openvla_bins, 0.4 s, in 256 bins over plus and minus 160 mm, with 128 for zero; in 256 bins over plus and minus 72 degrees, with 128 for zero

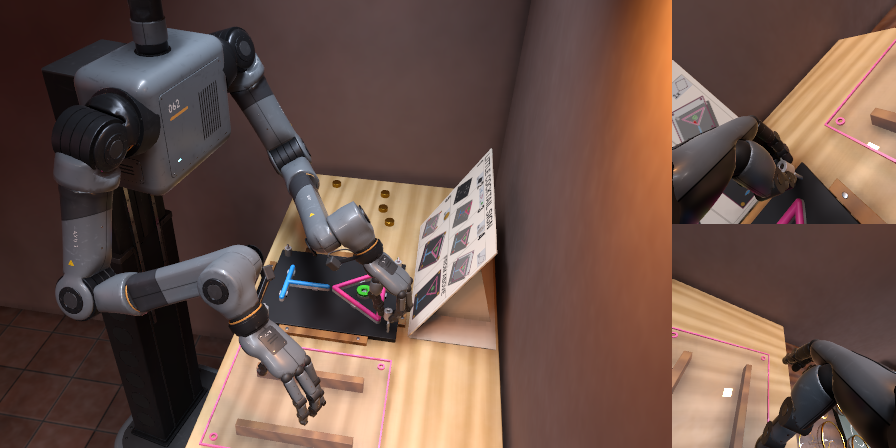R -80 275 1039, -1 80 60, 80 36 -48, 96, tips 17 -13 122, 29 106 123, 6 107 125, -18 107 121. L 112 191 1323, -2 81 59, -90 -27 34, 10, tips 16 -33 123, 25 -59 124, 6 -58 124, -13 -42 56. Base. Camera 1006, 1 -81 -59

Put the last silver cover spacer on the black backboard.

128 128 128 128 128 128 255 128 128 128 128 128 128 128 128 128 128 128 128 130 139 138 128 128 128 0 128 128 128 128 128 128 128 128 128 128 128 128 128 128 128
